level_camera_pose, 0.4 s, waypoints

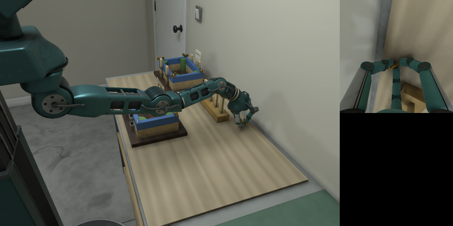R 318 672 916, 30 95 10, -95 31 -4, 18, tips 0 -17 153, 15 9 152, -15 9 152. Base. Camera 709, -1 56 83, 100 2 0
R580668479530595510405531496018t500500500i500500500m500500500 B500500500

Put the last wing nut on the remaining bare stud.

R580670479530595510405531496015t500503500i499499500m502499500
